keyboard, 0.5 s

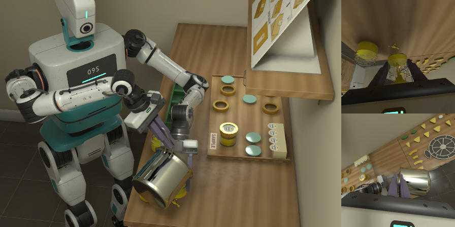R -14 971 1101, 49 87 0, -58 33 -74, 6. L 9 1210 1139, -6 71 -70, 100 0 -9, 65. Base. Camera 1290, -1 61 79, 100 1 0

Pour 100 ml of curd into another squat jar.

R> d1 w2 k1 j1 x6 L> x8
